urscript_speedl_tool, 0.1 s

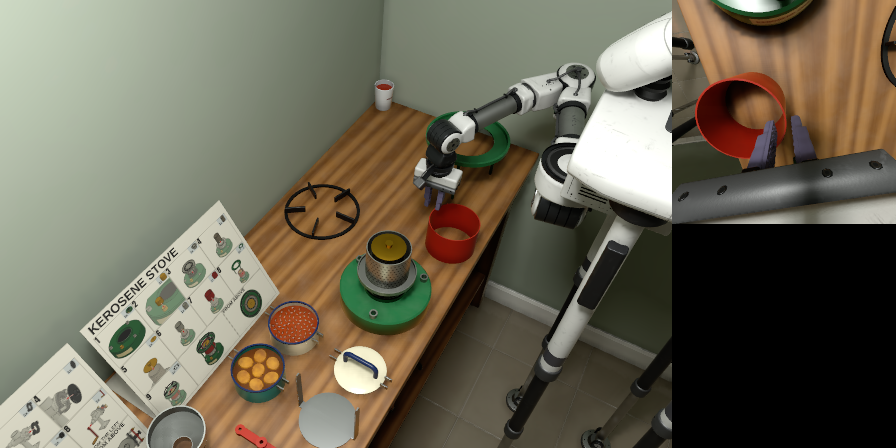R 251 1108 1086, 0 100 0, -89 0 46, 20. Base. Camera 2042, 0 74 67, 100 1 0

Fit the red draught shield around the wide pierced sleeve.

speedl(in_tool([0.001, 0.005, 0.086, 0.00, 0.00, 0.00]), a=5)
rq_move(209)
set_base([0.000, 0.000, 0.00])
